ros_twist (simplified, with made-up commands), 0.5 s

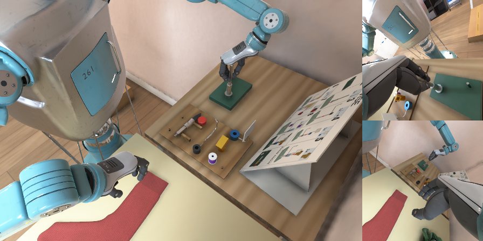R 387 -300 976, 0 0 -100, 38 93 0, 41, tips 15 19 124, 24 74 126, 6 75 125. L 528 182 902, 0 -1 -100, 88 48 -1, 0, tips 16 -36 124, 25 -50 125, 6 -53 125. Base. Camera 607 -470 1507, -24 56 -79, 95 31 -7

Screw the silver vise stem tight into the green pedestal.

right_twist: {linear: {x: 0.000, y: 0.000, z: 0.000}, angular: {x: 0.00, y: 0.00, z: 0.00}}
right_gripper: {position: 0.041}
right_thumb: {thumb_x: 0.000, thumb_y: 0.000, thumb_z: 0.000}
right_index: {index_x: 0.000, index_y: 0.000, index_z: 0.000}
right_middle: {middle_x: 0.000, middle_y: 0.000, middle_z: 0.000}
left_twist: {linear: {x: 0.001, y: 0.000, z: 0.000}, angular: {x: 0.01, y: -0.01, z: 1.33}}
left_gripper: {position: 0.004}
left_thumb: {thumb_x: 0.007, thumb_y: 0.028, thumb_z: 0.009}
left_index: {index_x: 0.008, index_y: -0.026, index_z: 0.008}
left_middle: {middle_x: 0.000, middle_y: -0.018, middle_z: 0.006}
cmd_vel: {linear: {x: 0.000, y: 0.000}, angular: {z: 0.000}}
